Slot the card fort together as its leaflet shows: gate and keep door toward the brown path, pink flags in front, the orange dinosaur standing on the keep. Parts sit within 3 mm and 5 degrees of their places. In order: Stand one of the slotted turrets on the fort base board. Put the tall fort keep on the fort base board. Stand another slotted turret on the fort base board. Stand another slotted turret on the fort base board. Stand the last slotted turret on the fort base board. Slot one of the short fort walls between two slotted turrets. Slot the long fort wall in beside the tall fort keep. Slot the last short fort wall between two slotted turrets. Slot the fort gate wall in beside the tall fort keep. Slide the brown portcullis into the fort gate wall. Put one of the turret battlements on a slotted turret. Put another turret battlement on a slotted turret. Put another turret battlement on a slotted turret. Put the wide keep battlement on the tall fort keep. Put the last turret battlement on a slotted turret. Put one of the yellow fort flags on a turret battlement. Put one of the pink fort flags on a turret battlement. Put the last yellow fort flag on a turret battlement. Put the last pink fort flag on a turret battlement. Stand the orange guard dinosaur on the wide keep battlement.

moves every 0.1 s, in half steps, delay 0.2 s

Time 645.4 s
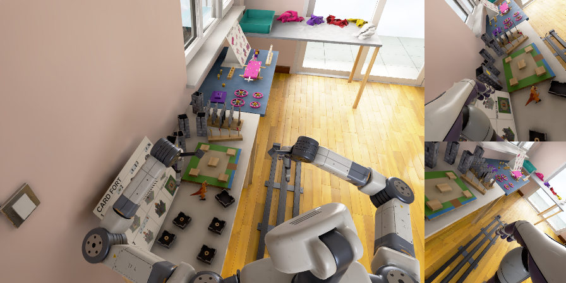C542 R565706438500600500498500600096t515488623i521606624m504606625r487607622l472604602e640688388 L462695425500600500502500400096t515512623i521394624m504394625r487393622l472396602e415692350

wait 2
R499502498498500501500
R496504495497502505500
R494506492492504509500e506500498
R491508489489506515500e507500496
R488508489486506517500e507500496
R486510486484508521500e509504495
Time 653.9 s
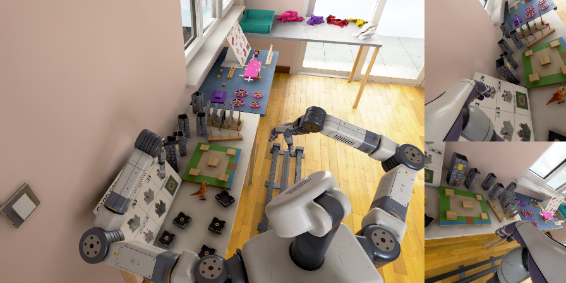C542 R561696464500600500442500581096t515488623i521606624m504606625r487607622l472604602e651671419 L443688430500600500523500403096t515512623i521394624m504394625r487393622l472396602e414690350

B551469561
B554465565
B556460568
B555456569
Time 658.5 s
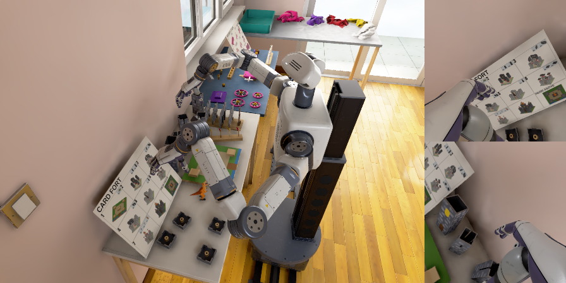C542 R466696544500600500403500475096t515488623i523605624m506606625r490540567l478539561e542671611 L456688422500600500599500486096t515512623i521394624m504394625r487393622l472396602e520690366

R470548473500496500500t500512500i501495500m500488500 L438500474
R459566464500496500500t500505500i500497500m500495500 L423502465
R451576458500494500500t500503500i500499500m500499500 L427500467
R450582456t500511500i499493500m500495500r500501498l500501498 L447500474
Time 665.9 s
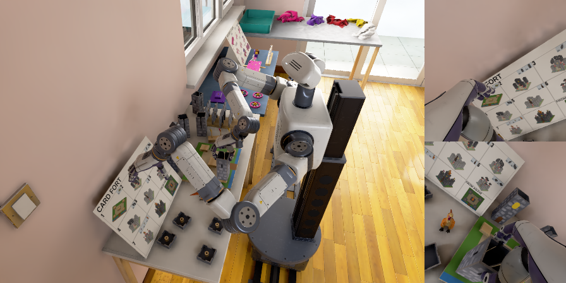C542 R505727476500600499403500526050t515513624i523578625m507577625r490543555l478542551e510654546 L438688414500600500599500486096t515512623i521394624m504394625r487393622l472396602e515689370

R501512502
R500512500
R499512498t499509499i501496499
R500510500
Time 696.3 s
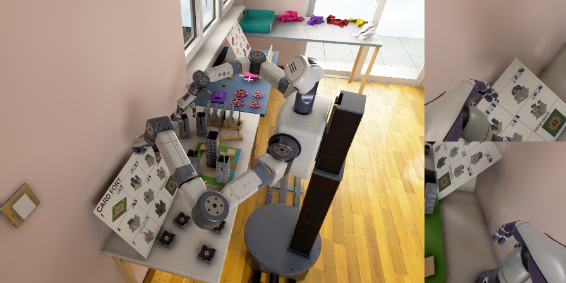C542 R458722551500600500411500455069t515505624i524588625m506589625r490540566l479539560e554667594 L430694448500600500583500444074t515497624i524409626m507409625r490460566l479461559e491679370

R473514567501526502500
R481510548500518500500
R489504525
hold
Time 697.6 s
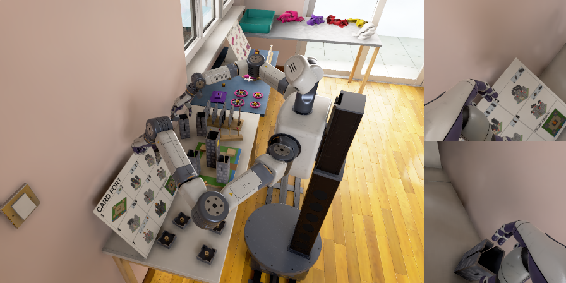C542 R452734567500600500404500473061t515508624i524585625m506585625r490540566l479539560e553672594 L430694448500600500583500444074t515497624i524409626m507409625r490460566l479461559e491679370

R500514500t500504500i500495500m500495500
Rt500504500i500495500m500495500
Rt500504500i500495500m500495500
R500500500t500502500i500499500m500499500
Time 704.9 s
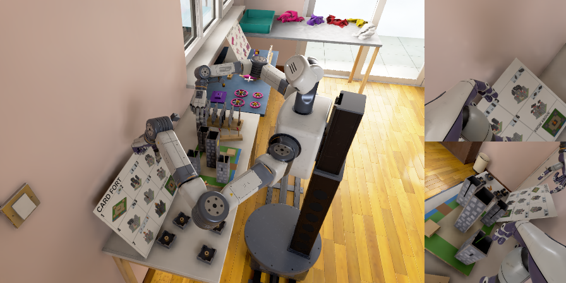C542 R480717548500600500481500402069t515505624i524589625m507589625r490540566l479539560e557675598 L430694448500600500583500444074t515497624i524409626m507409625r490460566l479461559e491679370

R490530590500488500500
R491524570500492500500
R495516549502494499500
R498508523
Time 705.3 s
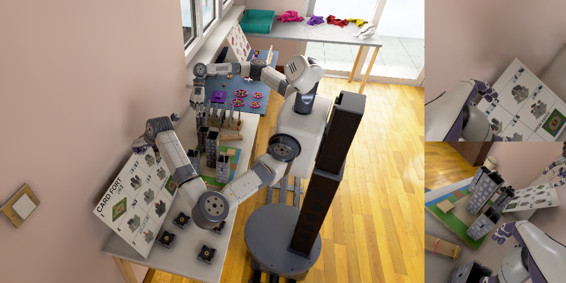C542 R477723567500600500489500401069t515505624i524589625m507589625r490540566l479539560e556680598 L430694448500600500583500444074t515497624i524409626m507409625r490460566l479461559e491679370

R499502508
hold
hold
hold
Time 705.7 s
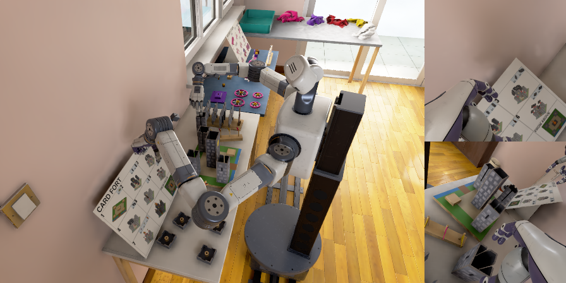C542 R477725571500600500491500400069t515505624i524589625m507589625r490540566l479539560e555681597 L430694448500600500583500444074t515497624i524409626m507409625r490460566l479461559e491679370

R502514499
R502530499e504506502
R503544500
R500542500t500505500i500494500m500495500
R500538500
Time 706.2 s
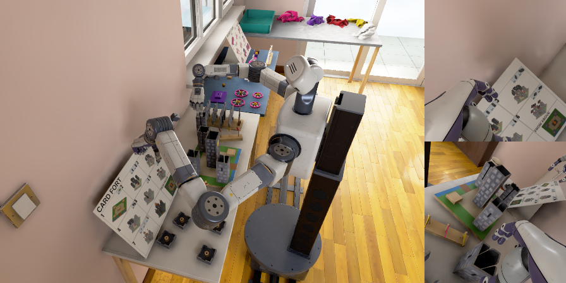C542 R477730571501600501491501400069t515505624i524589625m507589625r490540566l479539560e556682597 L430694447500600500583500444074t515497624i524409626m507409625r490460566l479461559e491680370

R500530500t500505500i500494500m500495500
R500518500t500505500i500495500m500495500
R500512500i500495500m500495500
R500506500t500504500i500495500m500495500
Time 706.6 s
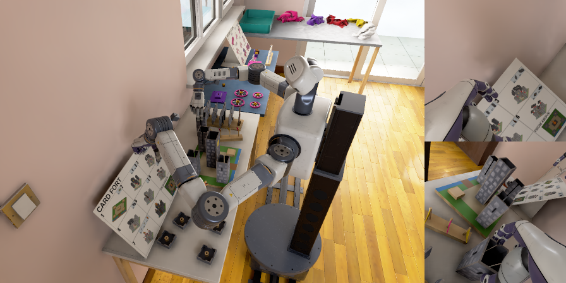C542 R477736571501600500491500400056t515511624i524581625m507583626r490540566l479539560e556685598 L430694448500600500583500444074t515497624i524409626m507409625r490460566l479461559e491680370

Rt500499500i499500500m500495500
Rt500501500i499500500m500499500
Rt501506500i500498500m500498499r500500499l500500499
R500502500t501511499i500495500m500497499r500500497l500500497
Rt501509499l501500497
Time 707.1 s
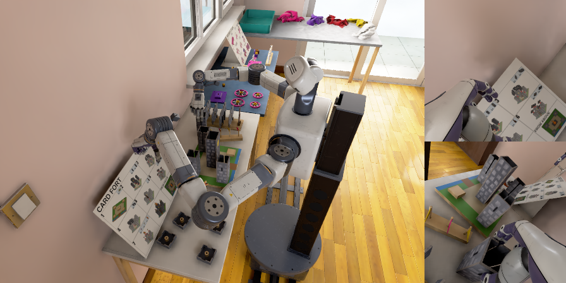C542 R477737571500600500491500400051t515513624i524579625m507579625r490540565l479540559e556686598 L430694448500600500583500444074t515497624i524409626m507409625r490460566l479461559e491680370

R500502500t500509499i500495499m500495499r500500497
Rr500500497l501501498
Rl500500498
Rt501509499r500500497l500500498
Ri499495500l500500498
R500490500r499501497l500501498
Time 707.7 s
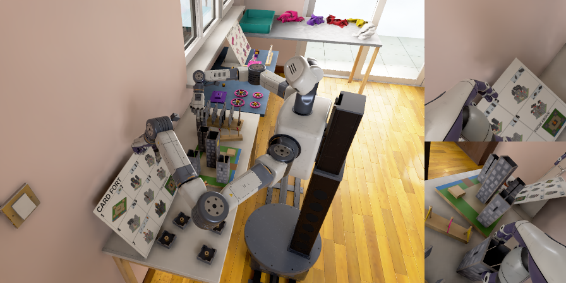C542 R477737571500600500491500400050t515514624i524578625m507578625r491540560l479540555e556686598 L430694447500600500583500444074t515497624i524409626m507409625r490460566l479461559e491680370

R500470500
R500446500l500501498
R500426500e499462498
R500420500r500501499l500501498e497460497
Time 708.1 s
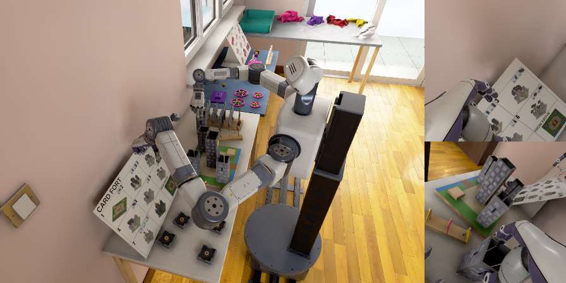C542 R477732571500600500491500400050t515514624i523578625m507578625r490541557l478541552e556684598 L430694448500600500583500444074t515497624i524409626m507409625r490460566l479461559e491680370

R499414498e495454494
R502420496
R506418492r500502499
R519424479500502500500
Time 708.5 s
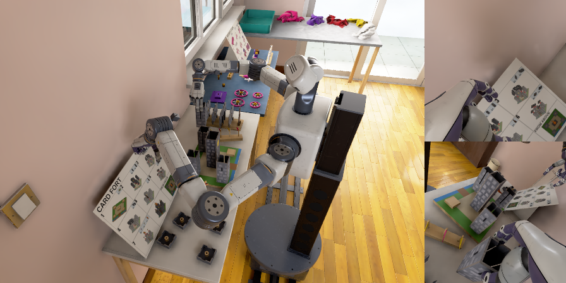C542 R477716571500600500491500400050t515514624i523578625m507578625r490541556l478542551e556676597 L430694448500600500583500444074t515497624i524409626m507409625r490460566l479461559e491679370

R533430459500504500500
R550442439500506500500e542470522
R563456423499508498500e550474525
R571466413499510498500e552476524
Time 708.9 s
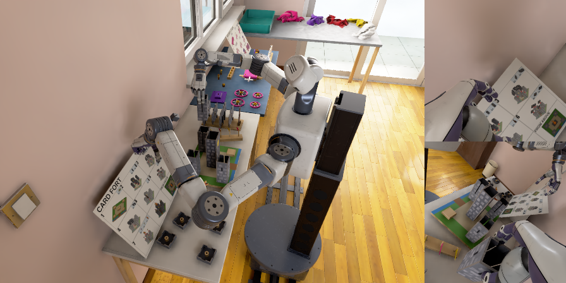C542 R483702564500600501488501401050t515514624i523578625m507578625r490543556l478542551e560670599 L430694448500600500583500444074t515497624i524409626m507409625r490460566l479461559e491679370

R573470409499510498500
R574470411500508500500
R574470411500508500500
R574470411499510498500e532474507
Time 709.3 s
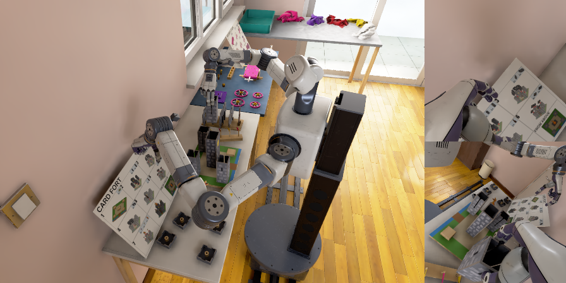C542 R497696547501600501482501402050t515514624i523578625m507578625r490543556l478542551e569666603 L430694448500600500583500444074t515497624i524409626m507409625r490460566l479461559e491679370

R573470409497510500500e525468502
R568486416497508500500e521472500
R563512423500506500500
R546546443499506498500
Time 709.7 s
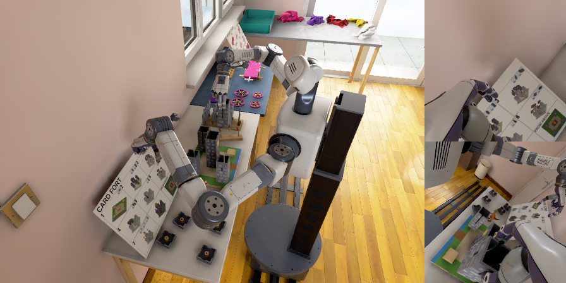C542 R512690529500600501476501403050t515514624i523578625m507578625r490543556l478542551e575660604 L430694448500600500583500444074t515497624i524409626m507409625r490460566l479461559e491679370

R525572468
R509592489
R502598499e501538510
R500598500e499536508
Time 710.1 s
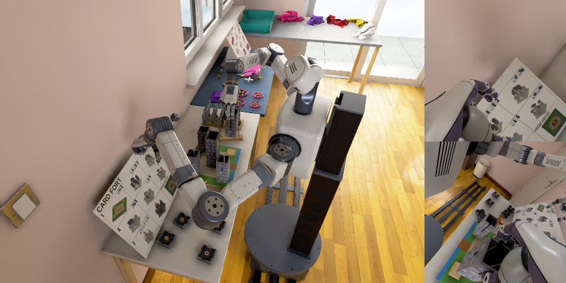C542 R518703521501600501474501404050t515514624i523578625m507578625r490543556l478542551e575664605 L430694447500600500583500444074t515497624i524409626m507409625r490460566l479461559e491679370

R500596500e498536507
R500584500e497534505
R500566500
R498540501
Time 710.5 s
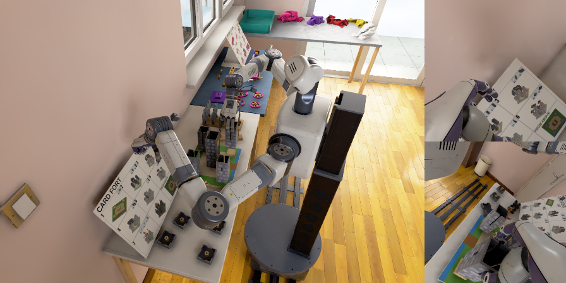C542 R518721521501600500474500404050t515514624i523578625m507578625r490543556l478542551e575671606 L430694447500600500583500444074t515497624i524409626m507409625r490460566l479461559e491679370

R500518500
hold
R500500500
hold
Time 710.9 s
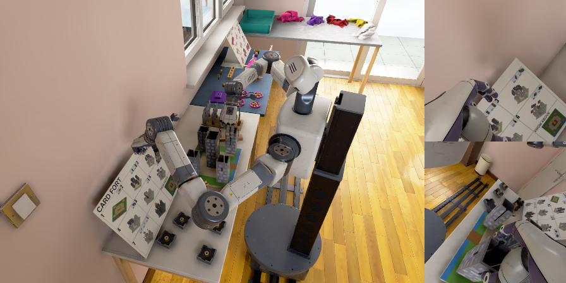C542 R518727521501600500474500404050t515514624i523578625m507578625r490543556l478542551e575673607 L430694448500600500583500444074t515497624i524409626m507409625r490460566l479461559e491679370

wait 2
R500502500
R499506498
R499512498499500498500
R499512498
R500512500
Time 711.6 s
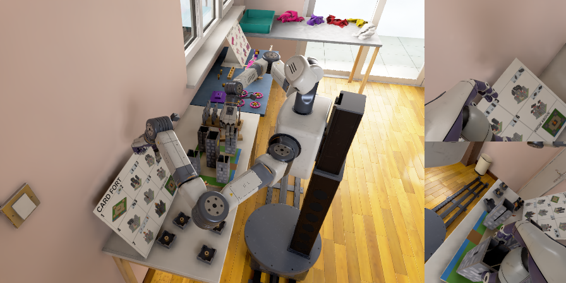C542 R518727521501600500474500404050t515514624i523578625m507578625r490543556l478542551e574674607 L430694448500600500583500444074t515497624i524409626m507409625r490460566l479461559e491679370

R500512500
R500514500
R500512500
R500512500
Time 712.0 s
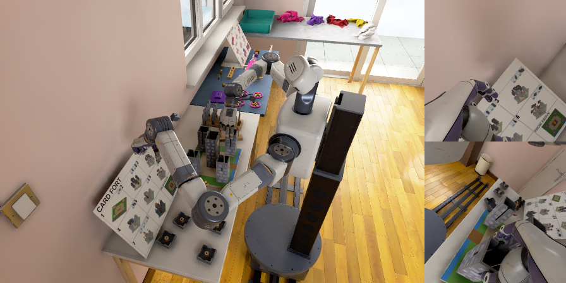C542 R518730521502600500474500404050t515514624i523578625m507578625r490543556l478542551e574675607 L430694448500600500583500444074t515497624i524409626m507409625r490460566l479461559e491679370

R500512500
R500510500
hold
hold
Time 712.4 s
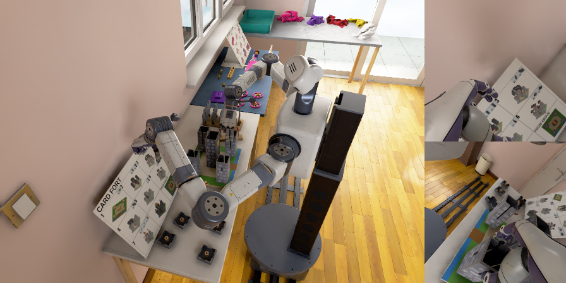C542 R518732521502600500474500404050t515514624i523578625m507578625r490543556l478542551e574676607 L430694448500600500583500444074t515497624i524409626m507409625r490460566l479461559e491679370

Rt500505500i500497500m500498500
Rt500501500i500499500m500499500
Rt500498500i500502500m500502500
Rt500496500i500504500m500504500
Rt500493500i500509500m500509500r500499502l500499501
Rr500498504l500498504
Rt500497500r500499503l501497504
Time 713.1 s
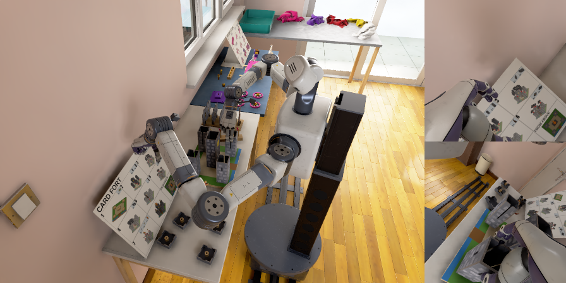C542 R518733521502600500474500404056t515510624i524581626m507581625r490543556l478542551e574676607 L430694448500600500583500444074t515497624i524409626m507409625r490460566l479461559e491679370

Ri500501500r500499506l501499505
hold
Rl500500503
Rm499500500r500500502
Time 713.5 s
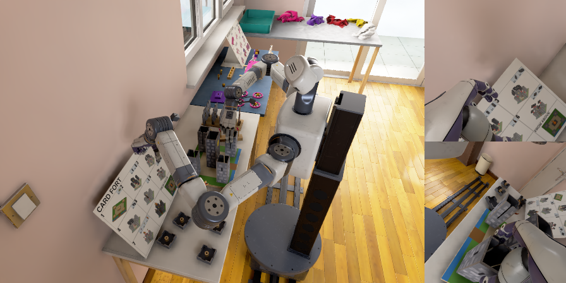C542 R518733521502600500474500404067t515506624i524587626m507588625r490541562l479539556e574676607 L430694447500600500583500444074t515497624i524409626m507409625r490460566l479461559e491679370

Rr500500502l500500502
hold
Rr500499501
hold
R500498500r500500501
R500482500
R500464500t500505500i500496500m500495500
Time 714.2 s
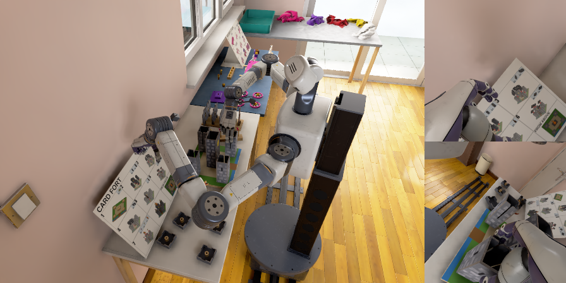C542 R518732521502600500474500404067t515506624i524587626m506588625r490540566l478539559e574676607 L430694448500600500583500444074t515497624i524409626m507409625r490460566l479461559e491679370

R499440508500506500500t500513500i500489500m500488500
R500430521500516500500i500489500m500488500e531462505
R502442551500536500500t500511500i500488500m500488500
R505470580502554499500t500510500i500487500m500488500
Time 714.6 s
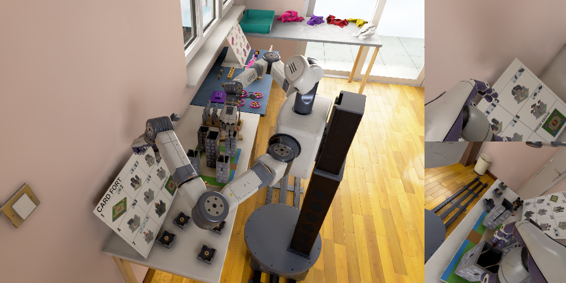C542 R518723523502600499470500405047t515516624i524578626m506577625r490540566l478539559e576672607 L430694447500600500583500444074t515497624i524409626m507409625r490460566l479461559e491679370

R506498600503566500500t500509500i500488500m500489500
R506514605501570502500t500509500i500494500m500495500
R506522605501572502500t500503500i500497500m500497500
R504522607503574500500t500499500e592516506
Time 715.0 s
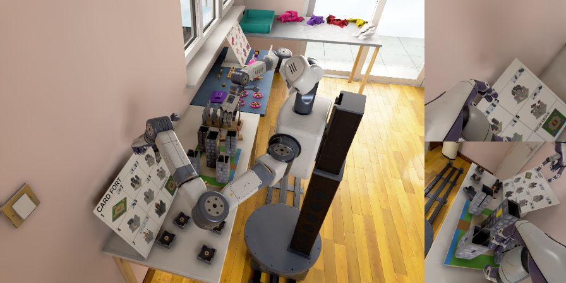C542 R518720540501600500434500425022t515527624i524564626m506565625r490540566l478539559e596671611 L430694448500600500583500444074t515497624i524409626m507409625r490460566l479461559e491679370

R504520604503572500500t500503499i500497499m500496499r500500499e579512501
R504520604501572502500t500502500i500500499m501500500r499500500e570512496
R504522604501572502500i500501500m500501500r499500500
R503522605503572500500r500500501
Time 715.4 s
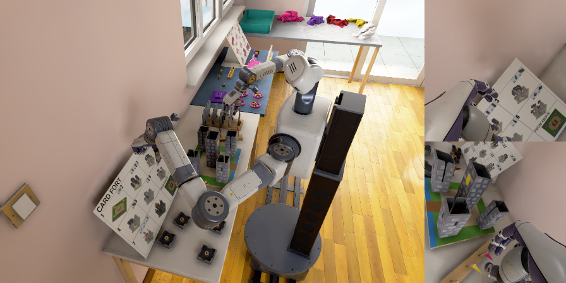C542 R519724561501600499406500465017t515530624i524562625m506562625r490540566l478539559e613674612 L430694447500600500583500444074t515497624i524409626m507409625r490460566l479461559e491679370

R503522602503568500500
R504520594503564500500
R503516574502550499500
R503510553502536499500r500500499
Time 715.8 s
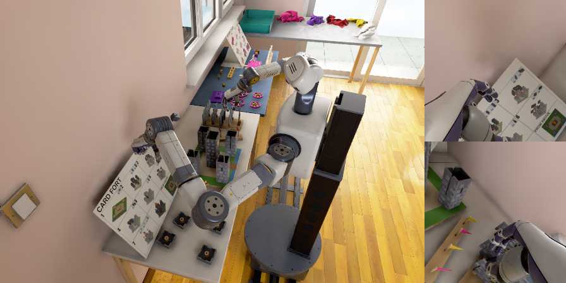C542 R520728581500600500401500511019t515530624i524564625m506564625r490540567l478539559e621678611 L430694448500600500583500444074t515497624i524409626m507409625r490460566l479461559e491679370

R501506528500520500500
hold
hold
hold
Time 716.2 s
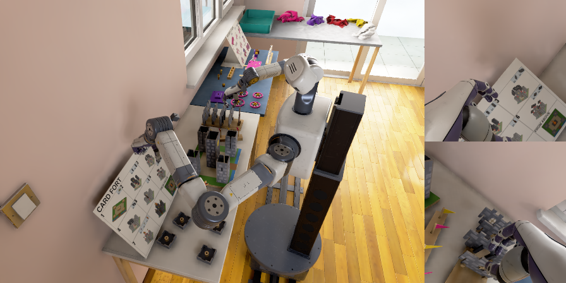C542 R520730588500600499404500528019t515530624i524564625m506564625r490540566l478539559e622679611 L430694448500600500583500444074t515497624i524409626m507409625r490460566l479461559e491679370

R500514500
R500528500
R500542500
R497544500t500505500i500495500m500495500
R500540500
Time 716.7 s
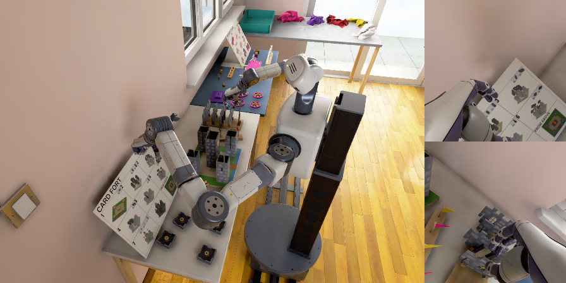C542 R520733588500600500404500528019t515530624i524564625m506564625r490540566l478539559e622680611 L430694447500600500583500444074t515497624i524409626m507409625r490460566l479461559e491679370

R500530500t500505500i500494500m500495500
R500518500t500505500i500494500m500495500
R500512500t500505500i500494500m500495500
R500504500503500500500t500505500i500494500m500495500
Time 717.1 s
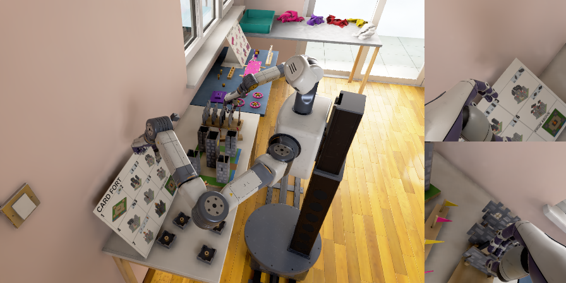C542 R520740588500600500404500528008t515535625i524558626m506558625r490540566l478539559e621681611 L430694448500600500583500444074t515497624i524409626m507409625r490460566l479461559e491679370

R500502500t500502500
Rt500505498i499497498m500499499
Rt501510496i498496498m500497498r500500497l501500498
R500502500t501512496i498496498m500497498
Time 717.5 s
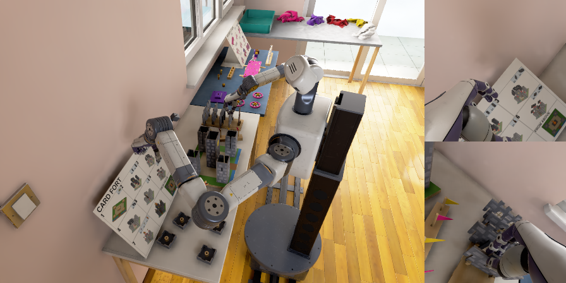C542 R520741588500600501404500528002t515537625i524553626m506554626r490540566l478539559e621681611 L430694447500600500583500444074t515497624i524409626m507409625r490460566l479461559e491679370

R500502500i499494498m500495498r500500497l501501497
Rr500500497
Rr500500497l500500498
Rr500500497l500500498
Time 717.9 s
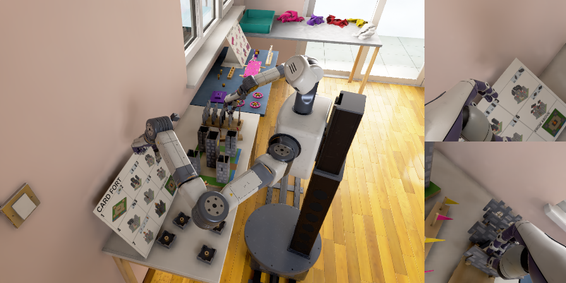C542 R520741588500600501404500528000t515539624i524553626m506554625r490540562l479540556e621681611 L430694447500600500583500444074t515497624i524409626m507409625r490460566l479461559e491679370

hold
Rr500501497l500501498
R500490500
R500468500
R498444494500496500500r500501498l500501498
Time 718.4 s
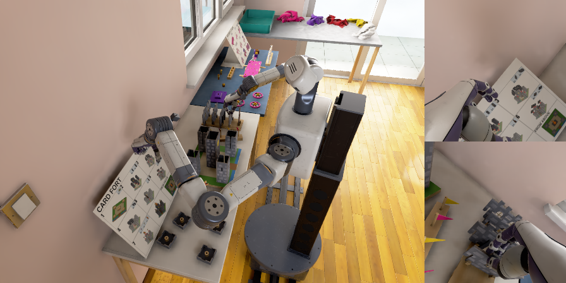C542 R520741588500600501404500528000t515539624i524553626m506554625r490541558l478541553e621681611 L430694448500600500583500444074t515497624i524409626m507409625r490460566l479461559e491679370

R495426485500490500500e499478498
R491420468500476500500e492472499
R486422446499460498500r499502499
R481432422497444500500
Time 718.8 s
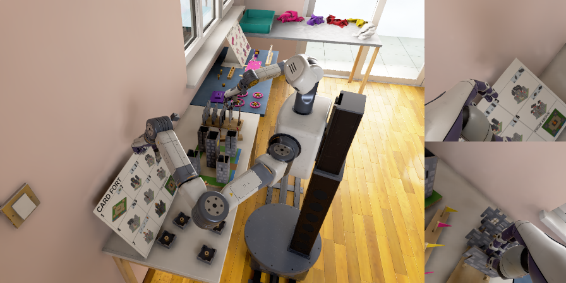C542 R519728585500600501402500521000t515539624i524553626m506554625r490542556l478542551e621677611 L430694448500600500583500444074t515497624i524409626m507409625r490460566l479461559e491679370

R476438404496432501500
R473442394497424503500
R473444391497420503500
R472444390497420503500
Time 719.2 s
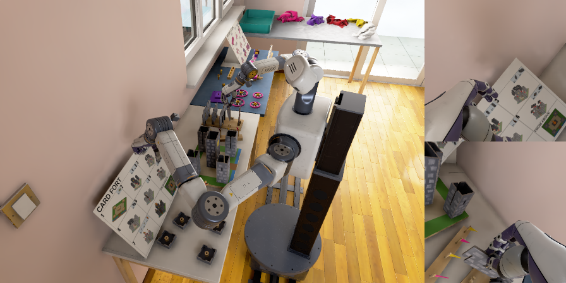C542 R516716568500600500402500478000t515539624i524553626m506554625r490543556l478542551e612672612 L430694448500600500583500444074t515497624i524409626m507409625r490460566l479461559e491679370

R473446391496422501500e407466492
R473446391497422503500e399466486
R473446394497422503500e392470479
R473454394497422503500
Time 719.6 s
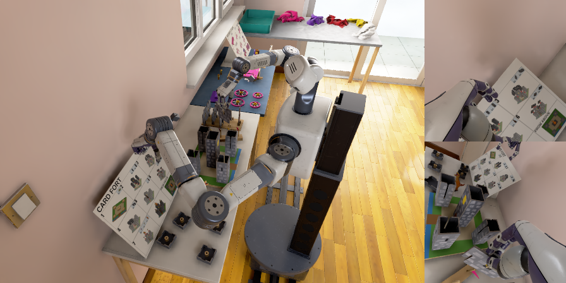C542 R510705547499600498427498432000t515539624i524553626m506554626r490543556l478542551e595666610 L430694448500600500583500444074t515497624i524409626m507409625r490460566l479461559e491679370

R474466399497426503500
R481490419497440503500
R490518454498466501500t502511497
R497530484498486501500
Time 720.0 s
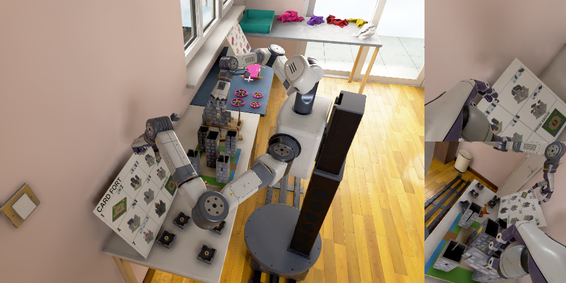C542 R506698527499600496468496405000t515539624i524553626m506554626r490543556l478542551e573664604 L430694447500600500583500444074t515497624i524409626m507409625r490460566l479461559e491679370

R500520497
hold
hold
hold
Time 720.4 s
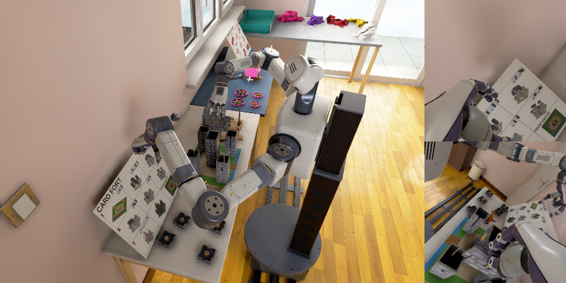C542 R505702525498600495474495404000t516539625i524553626m507554626r490543556l478542551e570666604 L430694448500600500583500444074t515497624i524409626m507409625r490460566l479461559e491679370

R500506500503502503500
R499512498504504505500
R499514498503504503500
R499514498501504502500e503496500
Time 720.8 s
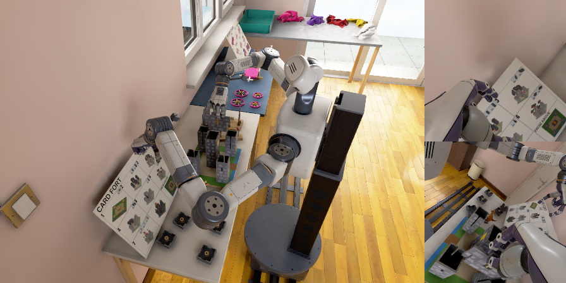C542 R505703525497600497473496404000t516539625i524553626m507554626r490543556l478542551e571666604 L430694448500600500583500444074t515497624i524409626m507409625r490460566l479461559e491679370

R500514500
R500516500
R500522500
R500534500
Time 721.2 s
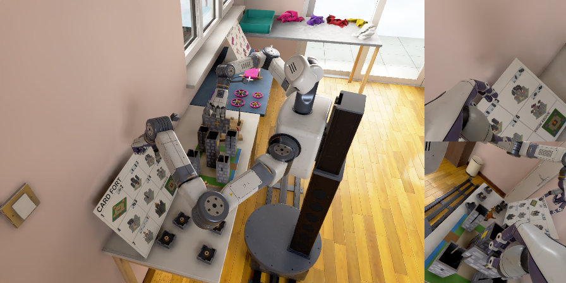C542 R505705525496600497471496404000t516539625i524553626m507554626r490543556l478542551e571666604 L430694447500600500583500444074t515497624i524409626m507409625r490460566l479461559e491679370

R500542500
R500544500
R501542502
R500536500e497512500
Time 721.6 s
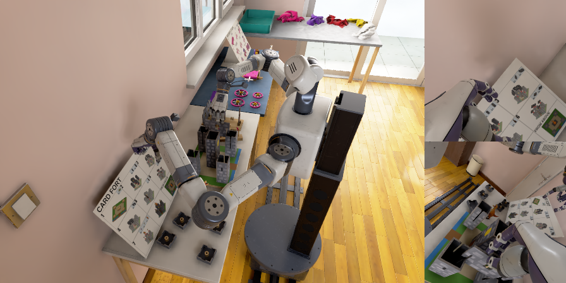C542 R505713525496600497471496404000t516539625i524553626m507554626r490543556l478542551e571670605 L430694448500600500583500444074t515497624i524409626m507409625r490460566l479461559e491679370

R500522500e500502500
hold
R500500500500500500500
hold
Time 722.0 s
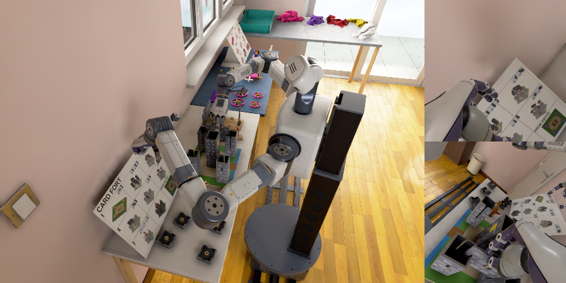C542 R505718525496600497471496404000t516539625i524553626m507554626r490543556l478542551e571671605 L430694448500600500583500444074t515497624i524409626m507409625r490460566l479461559e491679370

hold
R500508500
R500516500
R500526500
R498530501
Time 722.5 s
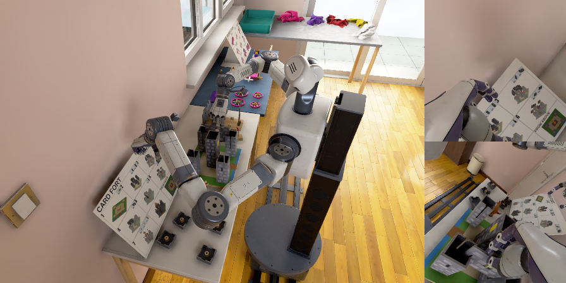C542 R505719525496600497471496404000t516539625i524553626m507554626r490543556l478542551e571672605 L430694447500600500583500444074t515497624i524409626m507409625r490460566l479461559e491679370

R498534501
R500536500
R500540500
R501544502
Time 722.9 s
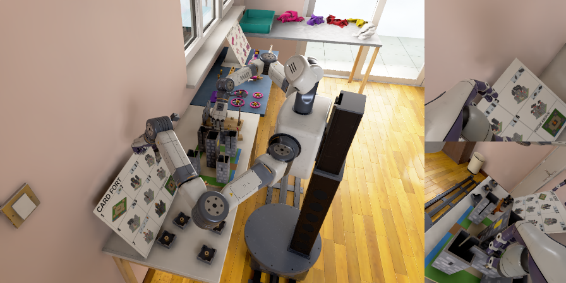C542 R505725525496600497471496404000t516539625i524553626m507554626r490543556l478542551e570675605 L430694448500600500583500444074t515497624i524409626m507409625r490460566l479461559e491679370

R501548502e497520500
R500546500e497516500
R502538499e496512498
R500528500e496512498
